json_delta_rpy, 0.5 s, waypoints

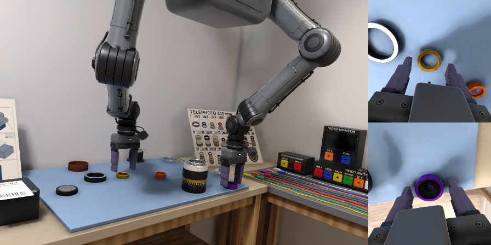R 19 -194 35, 0 0 -100, -2 -100 0, 68. L 286 98 51, 0 0 -100, -1 -100 0, 64. Base. Camera -604 655 334, 73 -68 -10, -68 -73 9

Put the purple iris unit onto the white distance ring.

{"right": {"position": {"x": 0.0, "y": 0.0, "z": -1.0}, "grip": 0.40}, "left": {"rotation": {"roll": 0.1, "pitch": 0.0, "yaw": 0.0}}}
